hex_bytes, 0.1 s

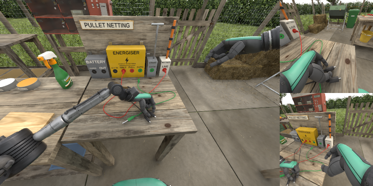R 296 172 367, -64 76 -8, -13 0 99, 11, tips 15 28 124, 15 66 126, 7 43 74, -10 40 66, -21 39 60. L 65 406 274, 40 83 -39, -71 1 -71, 11, tips 17 -28 124, 15 -65 125, 6 -44 74, -10 -40 66, -21 -39 60. Base. Head -5 32. Camera 420, 1 70 71, 100 -2 0

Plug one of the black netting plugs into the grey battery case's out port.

800800800800800800E28800800800800800800800800800800800800800800800800800800800800800FFF8007ED80080080D800800800800800800800800800800800800800800800
